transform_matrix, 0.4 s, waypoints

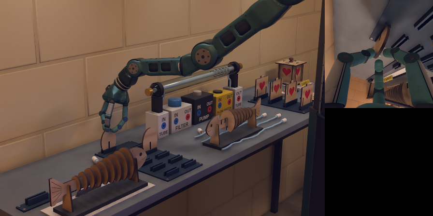R 602 -311 100, 27 21 -94, -60 80 0, 18, tips 0 -17 153, 16 9 152, -14 8 153. Base. Camera 781 1484 711, -20 -94 -29, -98 20 0
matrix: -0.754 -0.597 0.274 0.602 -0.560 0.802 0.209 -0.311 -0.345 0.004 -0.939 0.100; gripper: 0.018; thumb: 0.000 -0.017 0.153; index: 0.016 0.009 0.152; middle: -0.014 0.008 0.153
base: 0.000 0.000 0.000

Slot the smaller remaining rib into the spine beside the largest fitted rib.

matrix: -0.749 -0.603 0.273 0.602 -0.566 0.798 0.209 -0.311 -0.344 0.002 -0.939 0.092; gripper: 0.004; thumb: 0.000 -0.012 0.153; index: 0.010 0.006 0.152; middle: -0.008 0.004 0.153
